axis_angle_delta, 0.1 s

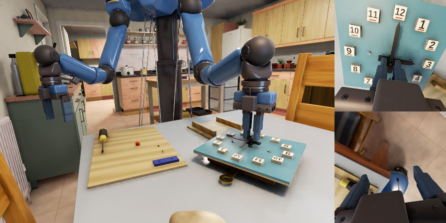R 589 -149 103, 0 0 -100, 0 -100 0, 94. L 483 517 73, 2 0 -100, -33 -95 -1, 16. Base. Camera 1006 506 267, -88 -42 -24, -42 91 -5

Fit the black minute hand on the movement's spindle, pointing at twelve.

right position: 0.1 0.1 -0.1; rotation: -0.61 0.79 0.02 0.1
left position: 0.0 0.0 -0.9; rotation: -0.43 0.90 0.07 0.4; gripper: 0.0
base: 0.0 0.0 0.0
